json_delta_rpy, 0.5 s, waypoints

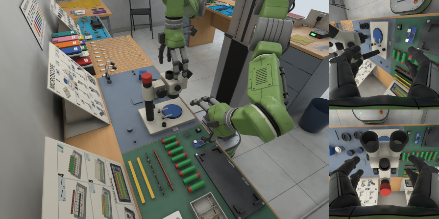R 443 149 266, 0 1 -100, 0 100 1, 109, tips 18 -62 146, 18 63 147, -18 63 147, -18 -62 147. L 436 371 179, -1 -71 -71, 1 71 -71, 108, tips 19 62 147, 18 -62 147, -18 -62 147, -18 62 147. Base. Camera 724 672 614, -31 -65 -70, -90 43 0

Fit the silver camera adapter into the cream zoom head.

{"right": {"position": {"x": 2.5, "y": -48.7, "z": 37.8}, "rotation": {"roll": 0.1, "pitch": -0.1, "yaw": 16.4}, "grip": 0.57, "thumb": {"thumb_x": 0.0, "thumb_y": 14.6, "thumb_z": 0.0}, "index": {"index_x": 0.0, "index_y": -23.8, "index_z": -0.1}, "middle": {"middle_x": 0.0, "middle_y": -22.7, "middle_z": -0.3}, "ring": {"ring_x": 0.0, "ring_y": 22.7, "ring_z": -0.3}}, "left": {"position": {"x": 0.4, "y": -0.1, "z": 0.4}, "rotation": {"roll": 0.1, "pitch": -0.2, "yaw": 0.0}, "thumb": {"thumb_x": 0.2, "thumb_y": 0.5, "thumb_z": -0.2}, "index": {"index_x": 0.0, "index_y": -0.8, "index_z": 0.4}, "middle": {"middle_x": 0.0, "middle_y": 0.2, "middle_z": 0.0}, "ring": {"ring_x": 0.0, "ring_y": 0.4, "ring_z": 0.0}}, "base": {"forward": 0.1, "left": 0.4, "turn_left": 0.0}}
